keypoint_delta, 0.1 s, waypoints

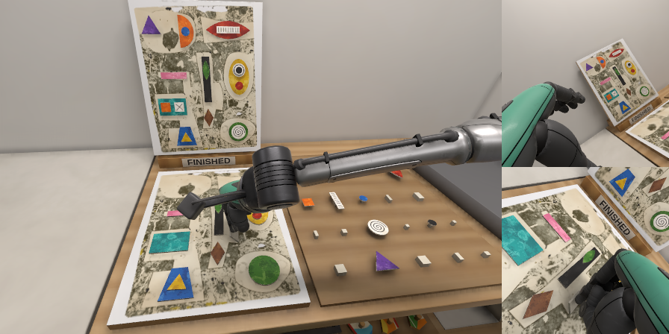R -23 372 312, 0 100 -1, -41 1 91, 0, tips 21 44 80, 17 48 125, 6 44 74, -10 40 66, -22 38 60. L -401 120 130, 37 75 56, -15 64 -76, 96, tips 15 12 123, 21 -106 124, 4 -106 125, -13 -107 122, -28 -104 102. Base. Head -9 26. Camera 423, 2 58 81, 100 -3 0

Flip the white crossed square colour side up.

R504497500t500500500i499500500m500500501r500500500l500500500 L500499500500501500500501500 B500500500 E501502
